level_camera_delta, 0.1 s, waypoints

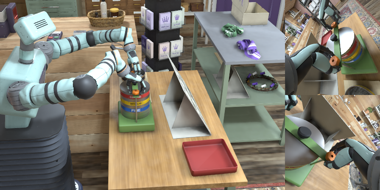R -41 843 1464, -1 100 1, 100 1 3, 33, tips 13 17 104, 18 62 106, 3 62 105. L -54 843 1661, 0 100 2, -54 -1 84, 32, tips 12 -17 104, 18 -62 105, 3 -62 105. Base. Camera 1847, 0 51 86, 100 1 0

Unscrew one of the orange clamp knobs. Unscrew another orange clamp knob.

R501499499499543499493t499504500i500496500m500497500 L501500499499543500494t500497500i500504500m500502500 B499499500
